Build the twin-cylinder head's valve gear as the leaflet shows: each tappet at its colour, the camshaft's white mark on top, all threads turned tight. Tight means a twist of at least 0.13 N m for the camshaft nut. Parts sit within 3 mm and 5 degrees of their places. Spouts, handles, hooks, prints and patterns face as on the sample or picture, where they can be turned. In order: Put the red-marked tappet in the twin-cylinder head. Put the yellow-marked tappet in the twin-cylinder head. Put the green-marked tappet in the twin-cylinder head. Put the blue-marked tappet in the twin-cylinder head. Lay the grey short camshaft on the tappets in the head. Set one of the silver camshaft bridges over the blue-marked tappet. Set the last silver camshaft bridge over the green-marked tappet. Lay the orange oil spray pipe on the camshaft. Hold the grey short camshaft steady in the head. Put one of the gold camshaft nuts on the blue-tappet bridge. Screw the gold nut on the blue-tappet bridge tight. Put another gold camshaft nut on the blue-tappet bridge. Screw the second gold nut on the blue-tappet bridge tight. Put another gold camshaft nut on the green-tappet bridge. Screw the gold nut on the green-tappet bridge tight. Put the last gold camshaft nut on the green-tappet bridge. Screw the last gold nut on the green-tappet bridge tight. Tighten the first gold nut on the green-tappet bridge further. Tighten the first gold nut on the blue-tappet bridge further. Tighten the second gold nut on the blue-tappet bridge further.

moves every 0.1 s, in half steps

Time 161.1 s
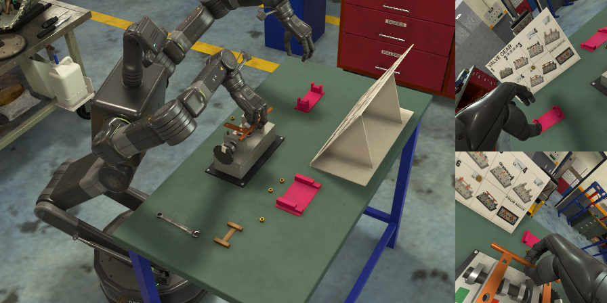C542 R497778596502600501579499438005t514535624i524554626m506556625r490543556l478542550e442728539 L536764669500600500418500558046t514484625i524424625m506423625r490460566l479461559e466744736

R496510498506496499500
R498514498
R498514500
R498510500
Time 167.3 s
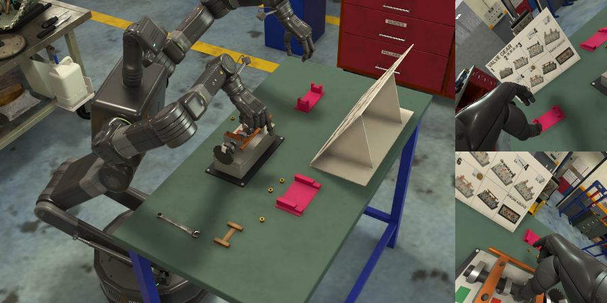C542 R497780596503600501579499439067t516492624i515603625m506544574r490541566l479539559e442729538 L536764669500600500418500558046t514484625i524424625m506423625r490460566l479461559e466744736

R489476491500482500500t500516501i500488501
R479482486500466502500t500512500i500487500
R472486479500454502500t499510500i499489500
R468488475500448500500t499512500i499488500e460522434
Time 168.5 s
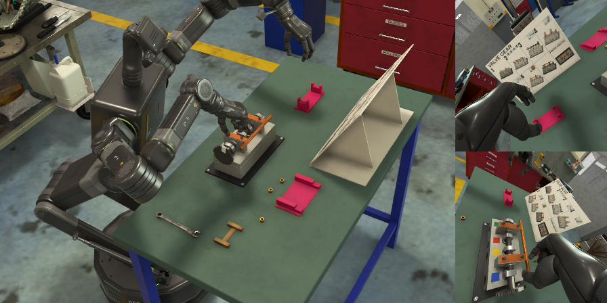C542 R479773583501600501591499542013t515527624i515565625m506544574r490541566l479539559e420746507 L536764669500600500418500558046t514484625i524424625m506423625r490460566l479461559e466744736

R466490477500444500500t500501500i500499500m500500501r500499500l500500501e468532473
R468490479500444500500i500503501m500500501l500500501e478530480
R470494479498448500500m500500501r500500501e485528485
R473498482498454500500e491524489
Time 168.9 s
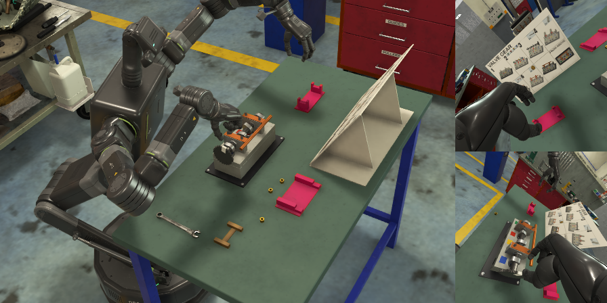C542 R473772578500600500568499573012t515527624i515566626m506544575r490540566l478539560e414752502 L536764669500600500418500558046t514484625i524424625m506423625r490460566l479461559e466744736

R477502486500462500500e491518491
R483508488500472502500
R491508493500486502500
R496510498
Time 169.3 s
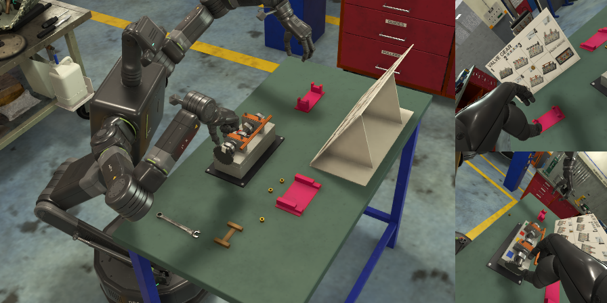C542 R470774576499600501555500584013t515527624i515566626m506544574r490540566l478539560e413756500 L536764669500600500418500558046t514484625i524424625m506423625r490460566l479461559e466743736

R498506500
R498504500
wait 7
R498498502
hold
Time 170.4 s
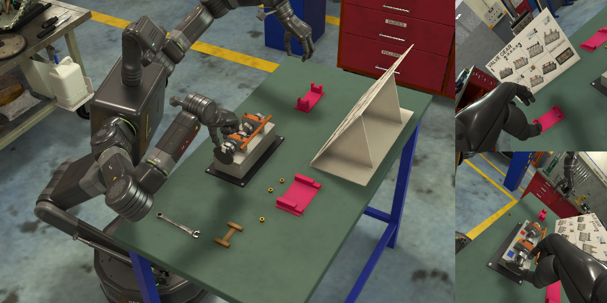C542 R470775576499600500555500584013t515527624i515566626m506544574r490540566l478539560e413756500 L536764669500600500418500558046t514484625i524424625m506423625r490460566l479461559e466743736

hold
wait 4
R498506500
R500514500502500502500
R500520498503500506500
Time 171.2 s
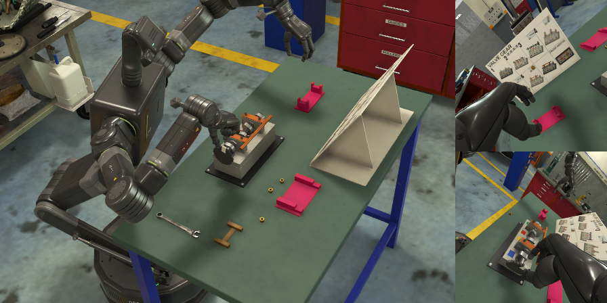C542 R470777576498600501555500584013t515527624i515566626m506544574r490540566l478539560e413757500 L536764669500600500418500558046t514484625i524424625m506423625r490460566l479461559e466743736

R500522498505500508500
R500522498505500506500
R500522498505500506500
R500520498504500504500
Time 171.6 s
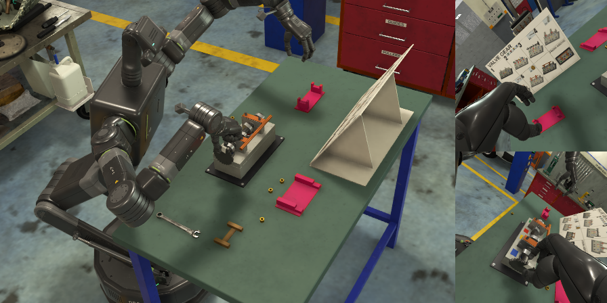C542 R471782576492600505555500584013t515527624i515566626m506544574r490540566l478539560e413760499 L536764669500600500418500558046t514484625i524424625m506423625r490460566l479461559e466743736

R500514498502500504500
R500508498
hold
R498498500
hold
Rt500504500i500496500
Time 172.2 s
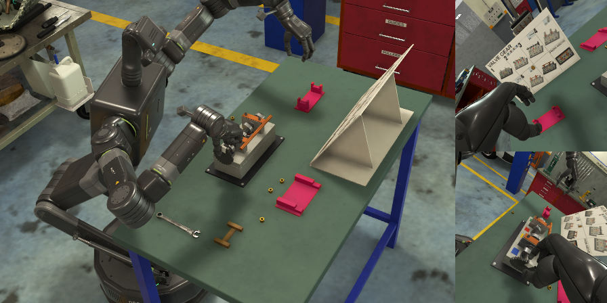C542 R471784576491599505555500584013t515527624i515566626m506544574r490540566l478539560e413761499 L536764669500600500418500558046t514484625i524424625m506423625r490460566l479461559e466743736

Rt500506500i500494500
Ri500493500
Rt500505500i501493500
Rt500505500i501493500
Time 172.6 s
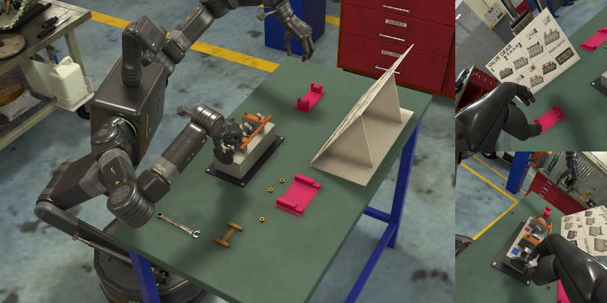C542 R471784576491599505555500584003t515533625i516559626m506544574r490540566l478539560e413761499 L536764669500600500418500558046t514484625i524424625m506423625r490460566l479461559e466743736

Rt500505500i501493500
Rt500505500
Rt500505500i500498499
Rt500501500i500496499
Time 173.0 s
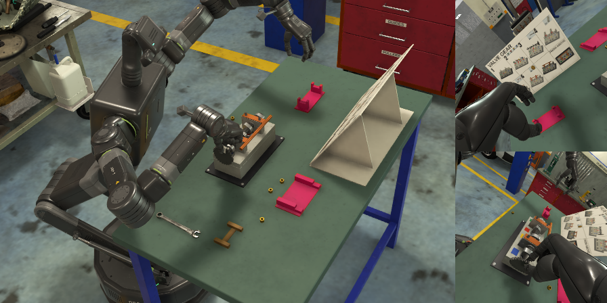C542 R471783576491599505555500584000t515538625i516555627m506544574r490540566l478539560e413761499 L536764669500600500418500558046t514484625i524424625m506423625r490460566l479461559e466743736

Rt500505498i501491497m500500499r500500499l501500499
Rt501507497i502488496m500500497r500500497l501500497
hold
Rm500500497r500500497
Rm500500497r500500497l500500498
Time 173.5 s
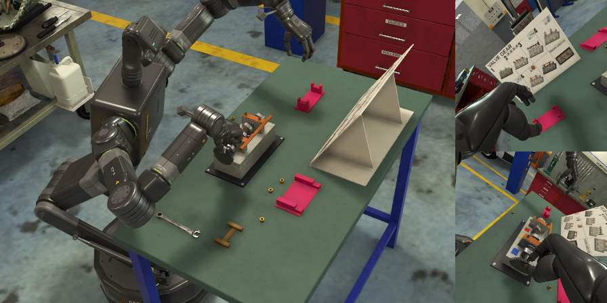C542 R471784576491599505555500584000t515538624i516554626m506544571r490540563l479539557e413761499 L536764669500600500418500558046t514484625i524424625m506423625r490460566l479461559e466743736

R496498500498500496500t500507498m500500497l500500498
R494498501497500492500m500500497r500500497l500500498
R492496503495500490500m500500497l500501498
R492496503493500489500
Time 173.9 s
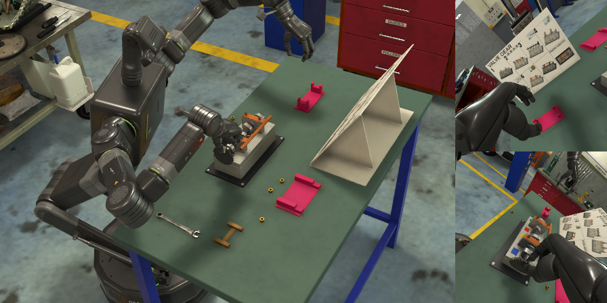C542 R471784576496600503555500584000t515538624i516554626m506544567r490540560l479540555e412761499 L536764669500600500418500558046t514484625i524424625m506423625r490460566l479461559e466743736

R492498503493500489500m500500497r500501498l500501498
R494498503493498491500
R494498503493498491500
R494498503493500489500m500501499r499502499
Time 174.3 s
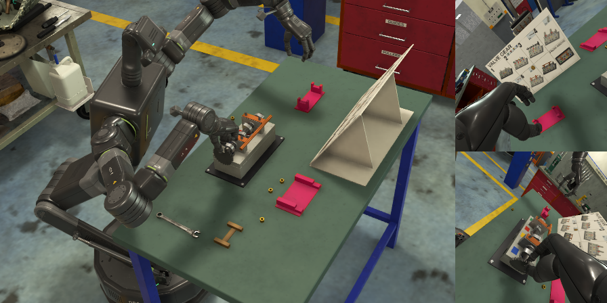C542 R470784577503600498554500584000t515538624i516554626m506544565r490541558l478541553e411760499 L536764669500600500418500558046t514484625i524424625m506423625r490460566l479461559e466743736

R494498501495500490500
R494498501495500492500
hold
R496498502498500498500
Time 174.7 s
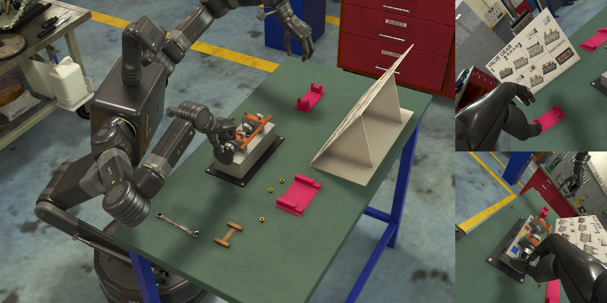C542 R469784577509599494554500584000t515538624i516554626m506545564r490543557l478541553e411760499 L536764669500600500418500558046t514484625i524424625m506423625r490460566l479461559e466743736

hold
hold
Rt501506498i501493498
Rt500502499i500498499
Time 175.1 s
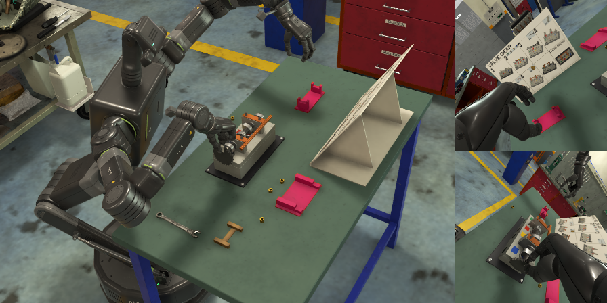C542 R469784577509599494554500584000t515538625i516554626m506545564r490543557l478541553e410759499 L536764669500600500418500558046t514484625i524424625m506423625r490460566l479461559e466743736

Rt500499500i500501500
Rt500499500i500501500
Rt500498500i500502500
Rt500498500i500502500
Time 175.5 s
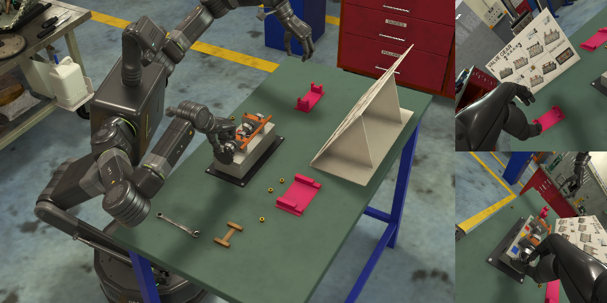C542 R469784577509599494554500584000t515536625i516556626m506545564r490543557l478541553e410759499 L536764669500600500418500558046t514484625i524424625m506423625r490460566l479461559e466743736

Rt500495500i499507500m500500502r500499501l500500501
Rt500490500i499511500m500499505r500498503l501498503
Rt500493500m500500504r500498504
Rm500499506r500499506l501498503
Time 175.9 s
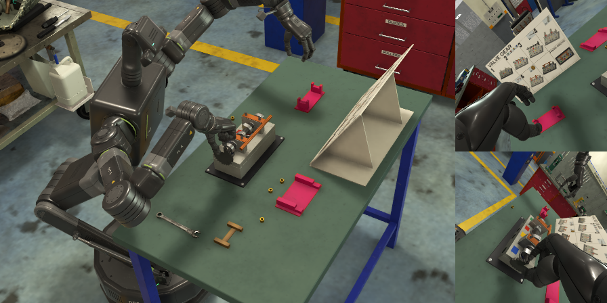C542 R469784577509599494554500584012t515528625i515565626m506544568r490541560l479539555e411759499 L536764669500600500418500558046t514484625i524424625m506423625r490460566l479461559e466743736

Rm500499505r500500505l500500502
Rr500500504l500500502
Ri500499499m500500502l500500502
Rm500500502
Rr500500501l500500502
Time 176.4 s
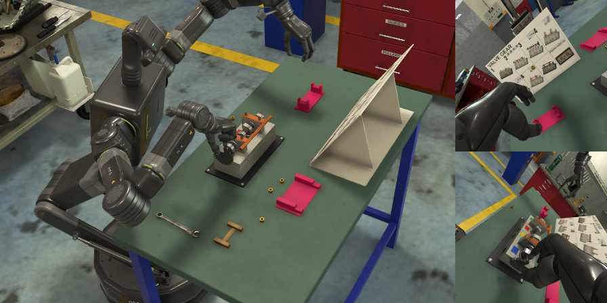C542 R469784577509599494554500584013t515527625i515566625m506543574r490540566l478539559e411759499 L536764669500600500418500558046t514484625i524424625m506423625r490460566l479461559e466743736

hold
hold
Rt500506500i500496500
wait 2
Rt500505500i500496500
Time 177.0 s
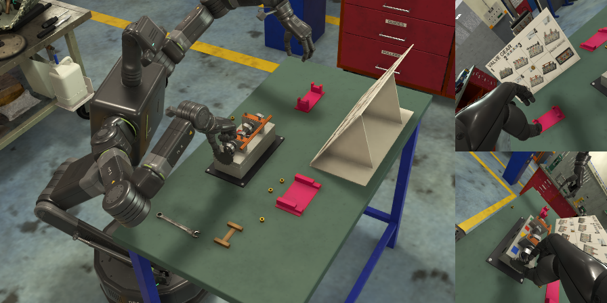C542 R469784577509599494554500584006t515532625i516563625m506543574r490540566l478539560e411759499 L536764669500600500418500558046t514484625i524424625m506423625r490460566l479461559e466743736

Rt500505500i500496500
Rt500505500i500496500
Rt500505500i500496500
Rt500500499i501496500
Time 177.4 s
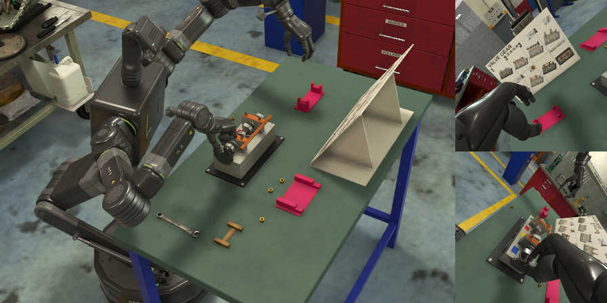C542 R469784577509599494554500584000t515537625i516558625m506543574r490540566l478539560e411759499 L536764669500600500418500558046t514484625i524424625m506423625r490460566l479461559e466743736

Rt500500499i501496500
Ri501495500
hold
Rt500503499i500497499m500500499
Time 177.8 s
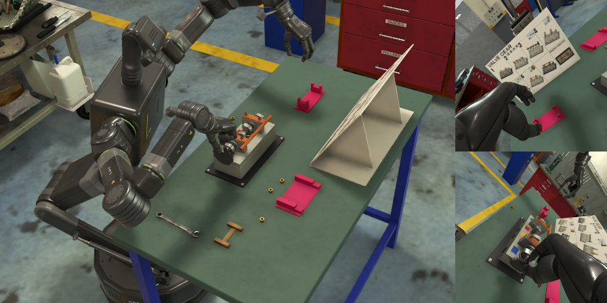C542 R469784577509599494554500584000t515536624i517554626m506543574r490540566l478539560e411759499 L536764669500600500418500558046t514484625i524424625m506423625r490460566l479461559e466743736

Rt501508498i501494497m500500497r500500497l501501498
hold
Ri501494498m500500497r500500497l501501497
Rm500500497r500500497
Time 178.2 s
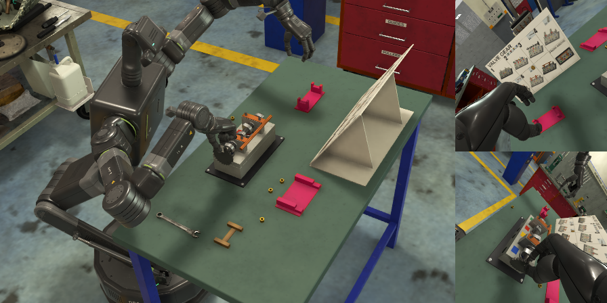C542 R469784577509599494554500584000t515538624i517554625m506543571r490540563l479540557e411759499 L536764669500600500418500558046t514484625i524424625m506423625r490460566l479461559e466743736

Rm500500497r500500497l500500498
Rm500500497r500500497l500500498
hold
R498498500502500500500m500500497r500501497l500501498
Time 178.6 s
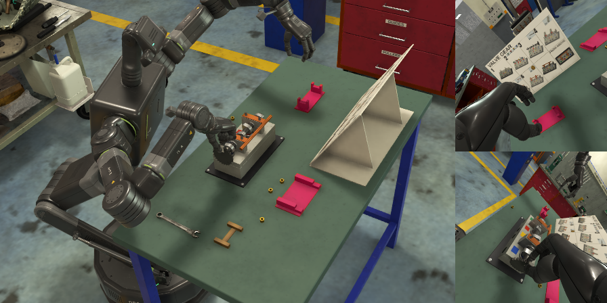C542 R469784577509599494554500584000t515537624i517554625m506543568r490540560l479540555e410759499 L536764669500600500418500558046t514484625i524424625m506423625r490460566l479461559e466743736

R500498500502500502500
R500498498504500504500
R500498498503500506500m500501498r500501499l500501498
R500498498503500506500
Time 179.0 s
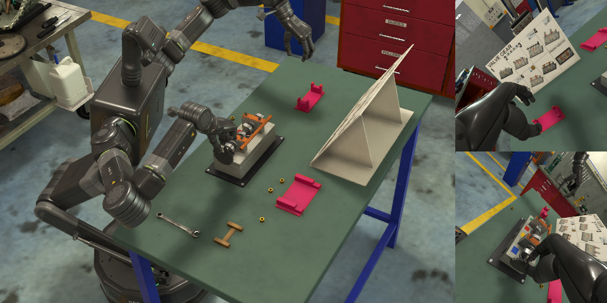C542 R469784577505600496554500584000t515538624i517554625m506544565r490542558l478541553e411760499 L536764669500600500418500558046t514484625i524424625m506423625r490460566l479461559e466743736

R500498498504500504500
R500498498502500502500
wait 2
Rt500505499i501495498
Rt500502500i500498500
Rt500499500i500501500
Rt500499500i500501500
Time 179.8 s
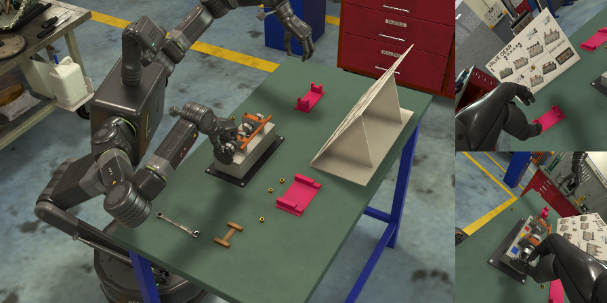C542 R470783577504600498554500584000t515537624i516555626m506544564r490542558l478542552e411760499 L536764669500600500418500558046t514484625i524424625m506423625r490460566l479461559e466743736

Rt500498500i500502500
Rt500497500i499502500
Rt500494500i499507500m500500502r500500501l500499501
Rt500493500i499509500r500499504l501498503
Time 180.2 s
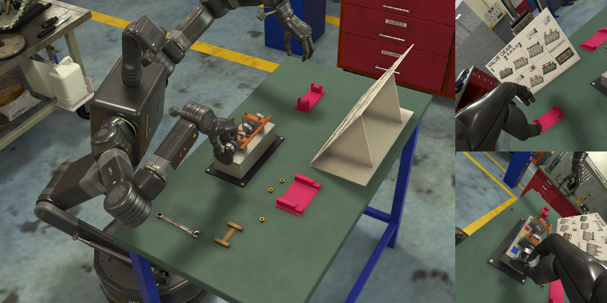C542 R470784577504600498554500584003t515533624i516558626m507544565r490542558l478541552e411760499 L536764669500600500418500558046t514484625i524424625m506423625r490460566l479461559e466743736

Rt500495500m500497505l500499502
Rm500499506l501498503
Rr500500502l500499505
Rm500501504r500500502
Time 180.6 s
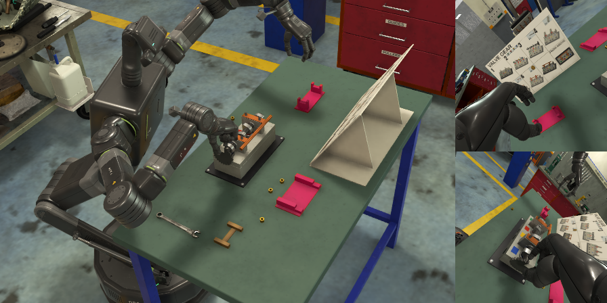C542 R470784577504600498554500584010t515529624i515566626m507543571r490541562l479539556e411760499 L536764669500600500418500558046t514484625i524424625m506423625r490460566l479461559e466743736

Rr500500502
Rm500500502r500500502
Rr500500502l501500501
Rr500500502
hold
R498496500
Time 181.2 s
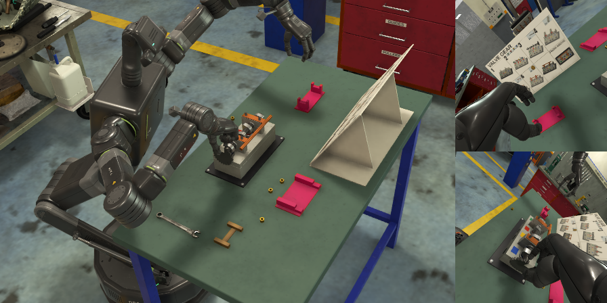C542 R470784576504600498554500584011t515528624i515566626m507543574r490541566l479539560e411760499 L536764669500600500418500558046t514484625i524424625m506423625r490460566l479461559e466743736

R498488502
R498478502e502484502
R500468500
R506464495500502500500
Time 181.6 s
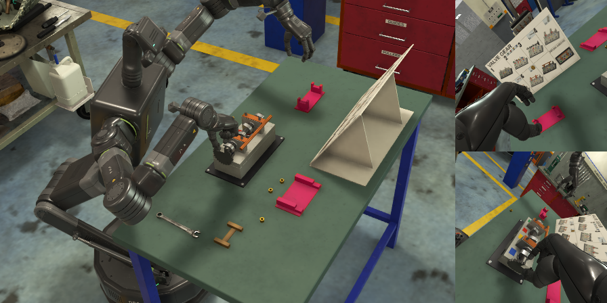C542 R470779576504600498555500584011t515528624i515566626m507543574r490541566l479539560e411758499 L536764669500600500418500558046t514484625i524424625m506423625r490460566l479461559e466744736

R532474483502504502500
R557492471502508502500
R571516464502510502500
R576534460500510502500
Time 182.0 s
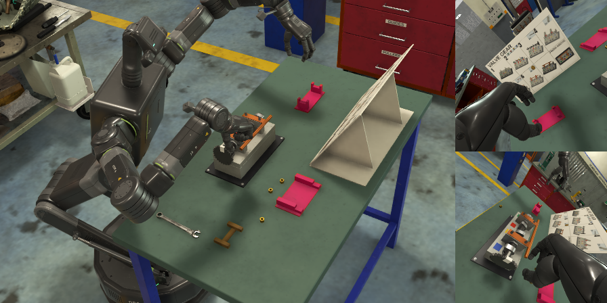C542 R482779570502600499559500581011t515528624i515566626m507543574r490541566l479539560e416758501 L536764669500600500418500558046t514484625i524424625m506423625r490460566l479461559e466744736

R570550462500510500500e518518504
R563558467502510500500
R559564469502508500500
R557568469500508500500
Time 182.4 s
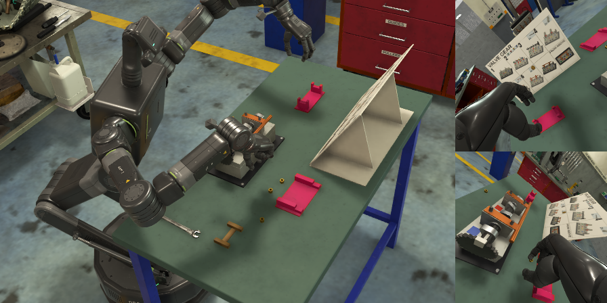C542 R497792563500600500564500577011t515528624i515566626m507543574r490541566l479539560e420763502 L536764669500600500418500558046t514484625i524424625m506423625r490460566l479461559e466744736

R553564472500508500500
R544556478500508500500
R532546483
R521536488500502500500e508510503
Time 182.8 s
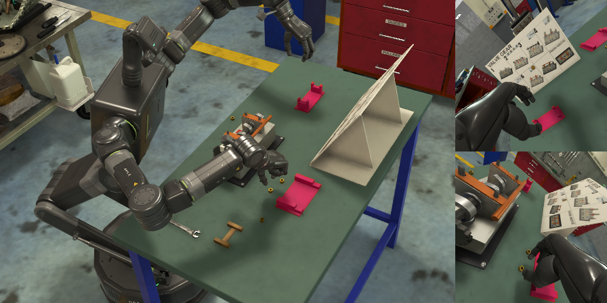C542 R506804559499600500568501574011t515528624i515566626m507543574r490541566l479539560e424768503 L536764669500600500418500558046t514484625i524424625m506423625r490460566l479461559e466744736

R511524493
R502512498
R498504500 L498496500
R496502500
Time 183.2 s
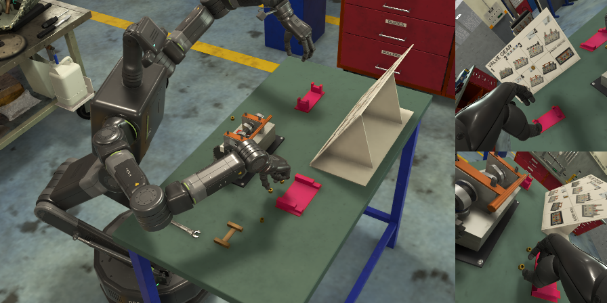C542 R507807558499600500568501574011t515528624i515566626m507543574r490541566l479539560e424769503 L536764669500600500418500558046t514484625i524424625m506423625r490460566l479461559e466744736

hold
R498500502
hold
hold
hold
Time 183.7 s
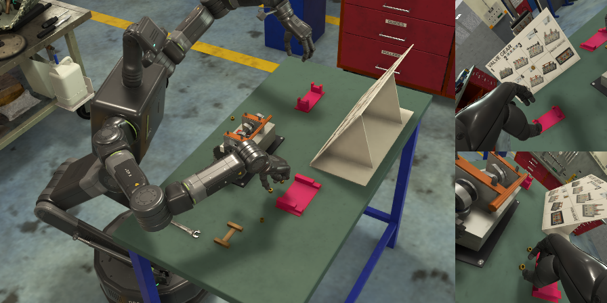C542 R506807559499600500568501573011t515528624i515566626m507543574r490541566l479539560e424769503 L536764669500600500418500558046t514484625i524424625m506423625r490460566l479461559e466744736

R498500500500504500500
R496506500500508498500
R494512499500510498500
R494518499502510500500
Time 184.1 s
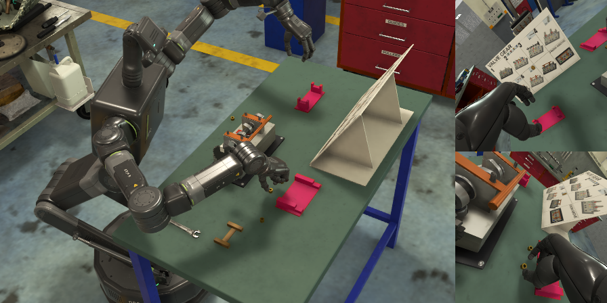C542 R506809559500600500572500569011t515528624i515566626m507543574r490541566l479539560e423770502 L536764669500600500418500558046t514484625i524424625m506423625r490460566l479461559e466744736

R496518500
R496518500500504500500
R498514500
R498510500
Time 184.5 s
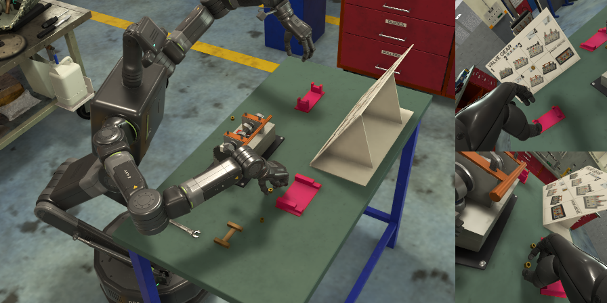C542 R506813559500600501574500568011t515528624i515565626m507543574r490541566l479539560e422771502 L536764669500600500418500558046t514484625i524424625m506423625r490460566l479461559e466744736

hold
hold
Ri499500500
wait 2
R498500498
R498498496i500501499
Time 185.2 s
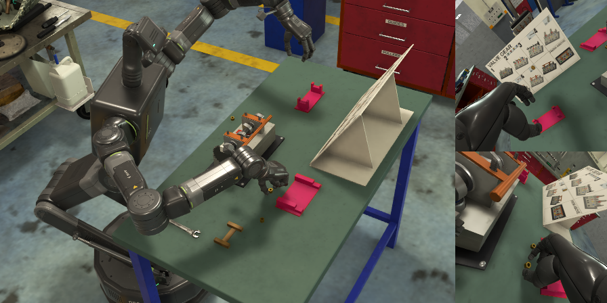C542 R506813559500600501574499568010t515528624i515565626m507543574r490541566l479539560e422772502 L536764669500600500418500558046t514484625i524424625m506423625r490460566l479461559e466744736

hold
hold
R496498500
Ri500500501
Rt500499500
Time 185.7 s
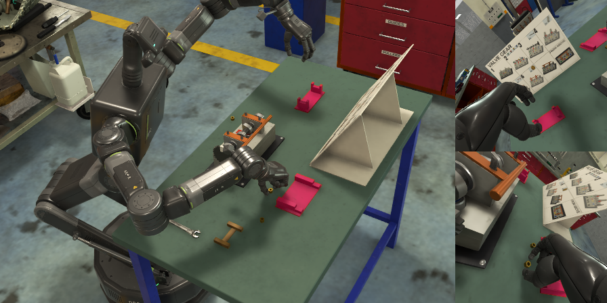C542 R506813558500600500574500568011t515529624i515566625m507543574r490541566l479539560e422772502 L536764669500600500418500558046t514484625i524424625m506423625r490460566l479461559e466744736

hold
Rt500503500i500498500
Rt500505500i500495500
Ri500494500
R498500500t500504500i501494500
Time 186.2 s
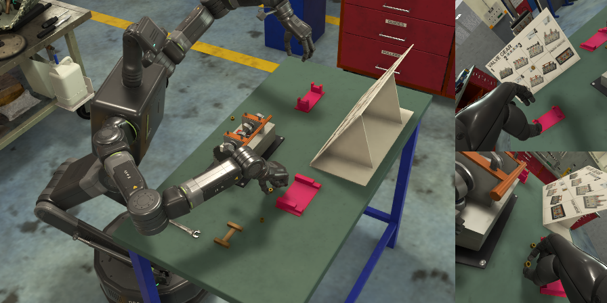C542 R506813558500600500574500568004t515533624i515561626m507543574r490541566l479539560e422772502 L536764669500600500418500558046t514484625i524424625m506423625r490460566l479461559e466744736

Rt500504500i501494500
Rt500504500i501494500
Rt500501500i500496500
Rt500504499i501494498l500500499
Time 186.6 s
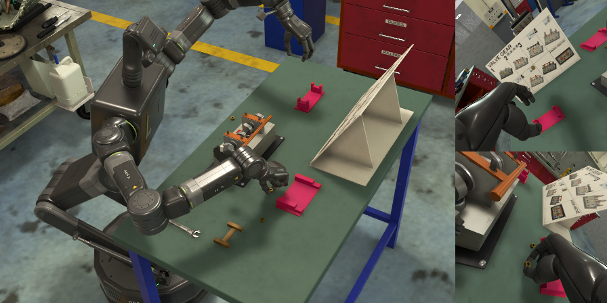C542 R506813558500600501574499568002t515534625i516558627m507543574r490541566l479539560e422772502 L536764669500600500418500558046t514484625i524424625m506423625r490460566l479461559e466744736

Rt501509497i502490496m500500497r500500497l500500498
Rt501512496i502488495l501500497
Rm500500497r500500497
Rt501512496i502488496m500500497r500500497l501501497
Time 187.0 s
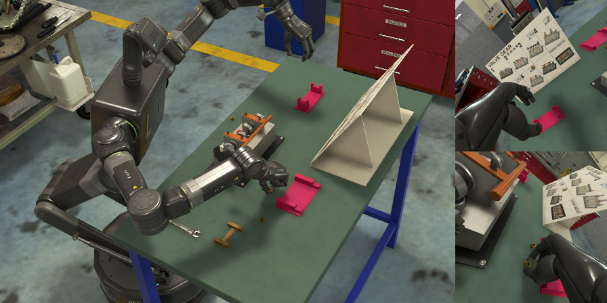C542 R506813558500600501574500568000t515535624i516557626m507543571r490541563l479539557e422772502 L536764669500600500418500558046t514484625i524424625m506423625r490460566l479461559e466744736

Rm500500497
Rm500500497r500500497l500500498
Rm500500497r500500497l500500498
R498498500
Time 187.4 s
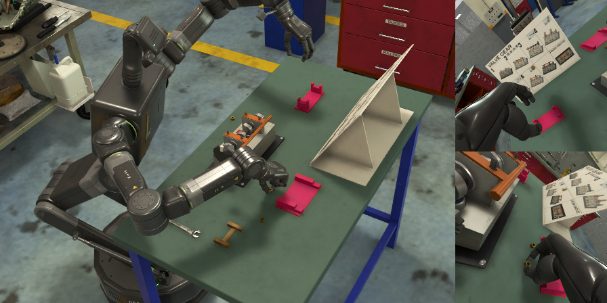C542 R506813558500600500574500568000t515535624i516557626m507543567r491541559l479539554e422772502 L536764669500600500418500558046t514484625i524424625m506423625r490460566l479461559e466744736

R498488502m500500497r499501497l500501498
R496474504500496500500
R491452513500486500500
R482438523500476500500m500501498r500501499l500501499e513476509
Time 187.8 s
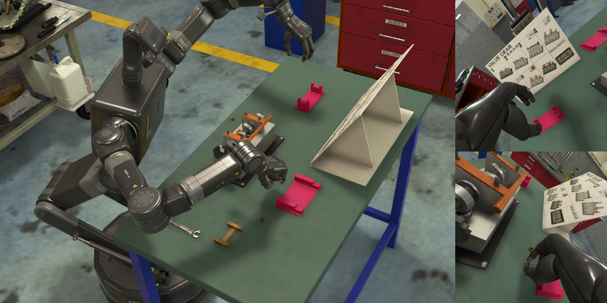C542 R505807560500600500569500572000t515536624i516558626m507543564r490541557l479540552e423770502 L536764669500600500418500558046t514484625i524424625m506423625r490460566l479461559e466744736

R477430532500468500500e517472512
R473430538500462500500
R472432540500460500500
R472430540500462500500
